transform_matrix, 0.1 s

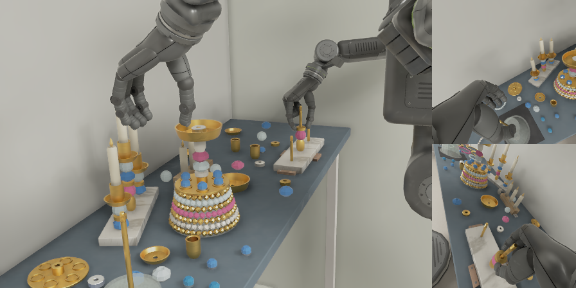R 340 -341 97, -13 15 -98, 76 65 0, 15, tips 15 26 124, 15 68 125, 6 44 65, -10 42 58, -21 41 52. L 327 433 337, 0 -20 -98, -100 0 -1, 47, tips 15 -16 124, 21 -78 126, 4 -78 125, -12 -78 122, -27 -80 109. Base. Camera -25 1019 518, 40 -86 -32, -91 -41 -5
right matrix: -0.635 0.762 -0.129 0.340 0.747 0.648 0.151 -0.341 0.198 0.000 -0.980 0.097; gripper: 0.015; thumb: 0.015 0.026 0.124; index: 0.015 0.068 0.125; middle: 0.006 0.044 0.065; ring: -0.010 0.042 0.058; little: -0.021 0.041 0.052
left matrix: -0.002 -1.000 0.005 0.327 -0.980 0.001 -0.197 0.433 0.197 -0.005 -0.980 0.337; gripper: 0.047; thumb: 0.015 -0.016 0.124; index: 0.021 -0.078 0.126; middle: 0.004 -0.078 0.125; ring: -0.012 -0.078 0.122; little: -0.027 -0.080 0.109
base: 0.000 0.000 0.000

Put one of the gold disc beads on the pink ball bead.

right matrix: -0.629 0.767 -0.126 0.341 0.752 0.641 0.152 -0.341 0.198 0.001 -0.980 0.122; gripper: 0.019; thumb: 0.015 0.023 0.124; index: 0.015 0.071 0.125; ring: -0.010 0.042 0.057
left matrix: -0.002 -1.000 0.004 0.327 -0.980 0.001 -0.198 0.433 0.198 -0.005 -0.980 0.337; gripper: 0.048; thumb: 0.015 -0.015 0.124
